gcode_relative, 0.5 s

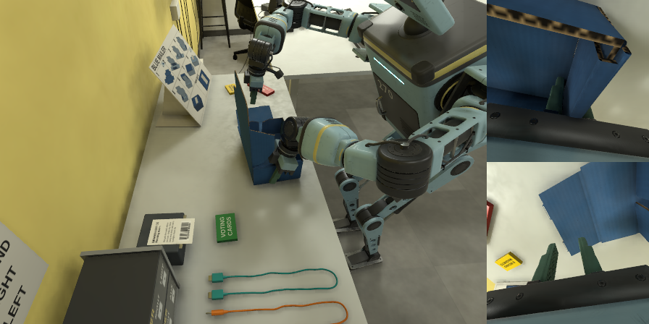R 543 -249 897, 10 -15 -98, 18 97 -13, 34. L 556 119 818, 33 -2 -94, 2 100 -1, 14. Base. Camera 748 733 1527, -11 -70 -70, -98 18 -3

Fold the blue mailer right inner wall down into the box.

T1 G91 G1 X3.0 Y-47.2 Z-31.9 A25.9 B-6.3 C-8.5 S0.0
T2 G91 G1 X0.0 Y0.0 Z0.0 A0.0 B0.0 C0.0 S13.5
